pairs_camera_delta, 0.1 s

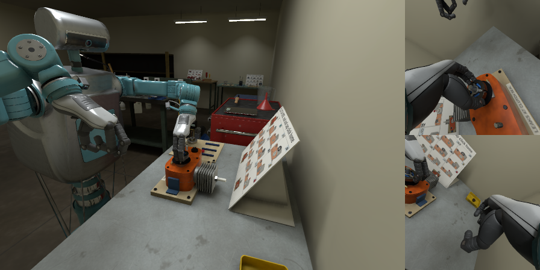R -214 46 401, -3 93 37, 95 13 -27, 27, tips 16 18 106, 16 76 108, 6 43 74. L -76 64 642, -2 93 36, 8 -36 93, 46, tips 15 -15 124, 23 -76 125, 6 -76 126. Base. Camera 430, 3 -93 -37

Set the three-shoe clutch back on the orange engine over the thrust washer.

R: position x=+0 y=+0 z=+0 grip=-1 thumb thumb_x=+0 thumb_y=+0 thumb_z=+1 index index_x=+0 index_y=+0 index_z=+0 middle middle_x=+0 middle_y=+0 middle_z=-1 | L: position x=+0 y=-1 z=+1 rotation rx=+0.3 ry=-0.3 rz=+0.0 grip=+2 thumb thumb_x=+0 thumb_y=+2 thumb_z=+0 index index_x=+0 index_y=-1 index_z=+0 middle middle_x=+0 middle_y=-1 middle_z=+0 | base forward=+0 left=+0 turn_left=+0.0
